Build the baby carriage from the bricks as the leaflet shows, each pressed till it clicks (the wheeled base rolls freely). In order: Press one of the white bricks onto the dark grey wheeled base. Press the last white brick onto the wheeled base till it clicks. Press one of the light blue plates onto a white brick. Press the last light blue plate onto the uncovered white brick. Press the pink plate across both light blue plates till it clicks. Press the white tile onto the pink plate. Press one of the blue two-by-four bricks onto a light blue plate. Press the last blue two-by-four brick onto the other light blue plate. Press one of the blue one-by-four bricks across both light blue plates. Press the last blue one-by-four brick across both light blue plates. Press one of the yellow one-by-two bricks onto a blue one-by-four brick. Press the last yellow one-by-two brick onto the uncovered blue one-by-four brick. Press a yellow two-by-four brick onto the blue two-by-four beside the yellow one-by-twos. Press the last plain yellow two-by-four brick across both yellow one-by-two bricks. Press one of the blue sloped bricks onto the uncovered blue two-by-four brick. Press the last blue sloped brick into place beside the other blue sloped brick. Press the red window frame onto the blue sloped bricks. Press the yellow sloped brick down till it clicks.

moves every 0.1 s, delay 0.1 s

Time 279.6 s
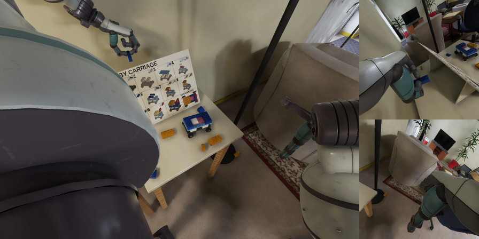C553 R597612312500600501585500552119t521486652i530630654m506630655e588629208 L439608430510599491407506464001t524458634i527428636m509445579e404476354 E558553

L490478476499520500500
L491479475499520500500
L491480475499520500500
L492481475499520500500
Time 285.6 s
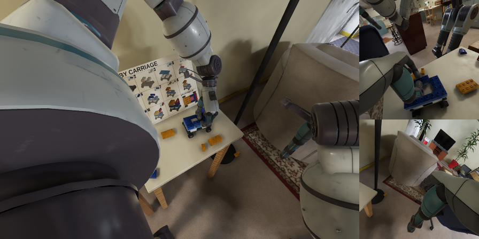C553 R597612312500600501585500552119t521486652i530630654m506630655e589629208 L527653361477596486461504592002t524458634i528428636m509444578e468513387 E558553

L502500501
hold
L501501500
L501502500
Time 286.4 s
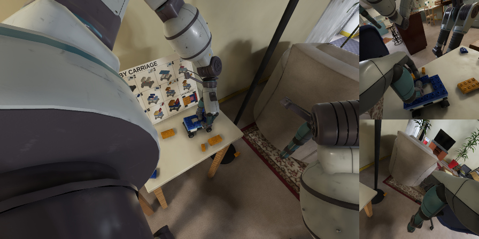C553 R597612312500600501585500552119t521486652i530630654m506630655e588629208 L528655361479597487461504592002t524458634i528428636m509444578e469514387 E558553

L498503499502500494500
L498503499502500496500
hold
hold
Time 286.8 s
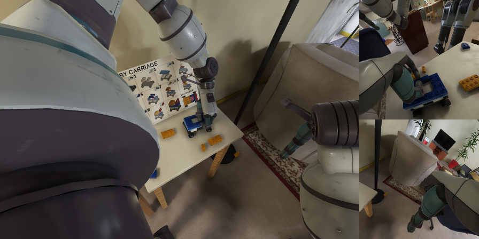C553 R597612312500600501585500552119t521486652i530630654m506630655e589629208 L527656361485598489461504592002t524458634i528428636m509444578e464515387 E558553

hold
hold
hold
hold
L500500501500500499500
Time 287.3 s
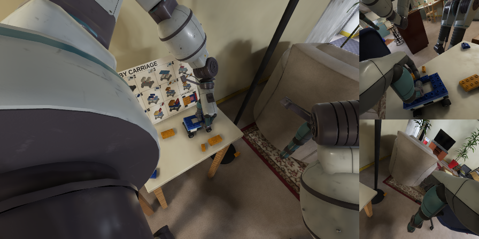C553 R597612312500600501585500552119t521486652i530630654m506630655e588629208 L527656361485598489461504592002t524458634i528428636m509444578e463515387 E558553

L499500501499500498500
L499501501
L499502501
L500502501
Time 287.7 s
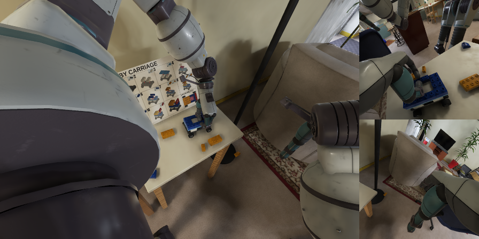C553 R597612312500600501585500552119t521486652i530630654m506630655e588629208 L527656361487599489461506592002t524458634i528428636m509444578e462516387 E558553

L500502501
hold
L499502501
L499505501
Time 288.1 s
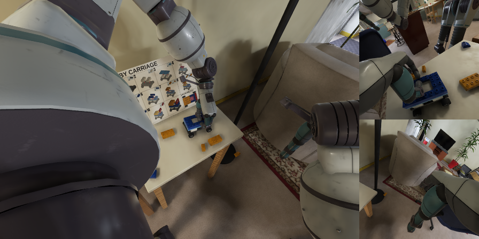C553 R597612312500600501585500552119t521486652i530630654m506630655e588629208 L527657361487599489461505592002t525458634i528428636m509444578e462516388 E558553

L500507500
L499510500
L499513500
L498515501
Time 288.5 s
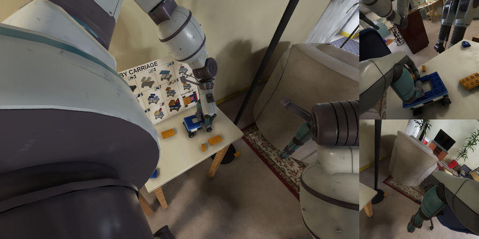C553 R597612312500600501585500552119t521486652i530630654m506630655e589629209 L528657362487599490461504592002t525458634i528428636m509444578e463516388 E558553

L498517501
hold
hold
hold
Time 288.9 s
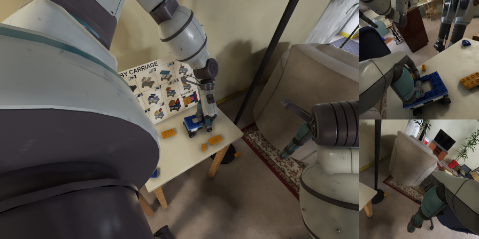C553 R597613312500600501585500552119t521486652i530630654m506630655e589630209 L528658362486599493461502592002t525459633i528428635m509444578e465515388 E558553

hold
hold
L497512501
L497508501
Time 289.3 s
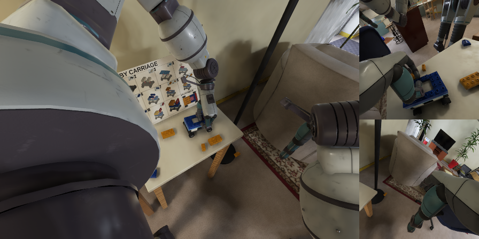C553 R597612312500600501585500552119t521486652i530630654m506630655e589630209 L528658362486599493461501592002t525459633i528428635m509444578e465515388 E558553

L497505501
L498502501
hold
hold
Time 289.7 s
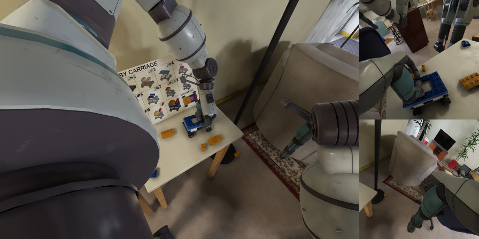C553 R597612312500600501585500552119t521486652i530630654m506630655e588629208 L527657361486599491461503592002t525458633i528428636m509444578e463514387 E558553

hold
hold
hold
Lt500494497i501506497
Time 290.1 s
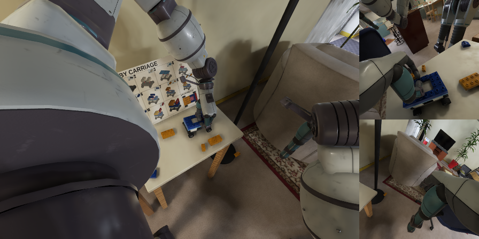C553 R597612312500600501585500552119t521486652i530630654m506630655e589629209 L527657361487599490461504592002t525458634i528428636m509444578e463515388 E558553

Lt500498499i500502499
Lt500501500i500499500
hold
Lt500502500i500499500
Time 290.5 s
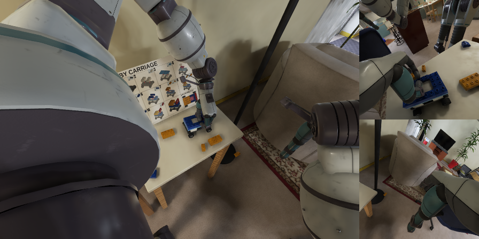C553 R597612312500600501585500552119t521486652i530630654m506630655e589629209 L527657361487599490461504592002t525458634i528428636m509444578e463515388 E558553

Li500498500
Lt500505500i500496500
Lt499507501i499495500m500501504
Lt499508501m500502509
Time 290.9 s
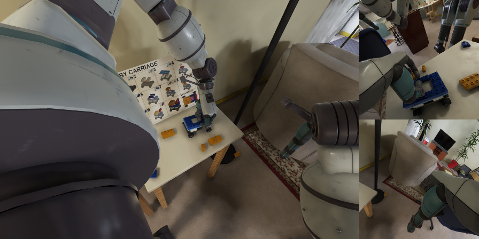C553 R597612312500600501585500552119t521486652i530630654m506630655e589629209 L527657361487599490461505592003t526458633i528425636m509444578e463515388 E558553

Lt498507501i499498499m500502509
Lt498506501m500501509
L499502502t498505501m500500506
L499499502t498505501
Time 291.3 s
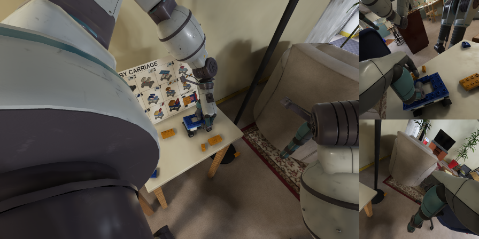C553 R597612312500600501585500552119t521486652i530630654m506630655e589629209 L527657361487599490461504592008t525463632i527422635m509446589e463515388 E558553

L499496501t498503501
L499493500
L500493499t500497500m500500501
L500495499t501495500
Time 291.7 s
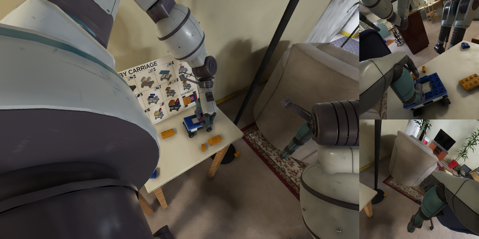C553 R597612312500600501585500552119t521486652i530630654m506630655e588629208 L527655361487599489461505592013t523467634i527422635m509446592e461514387 E558553

L500498500
hold
hold
hold
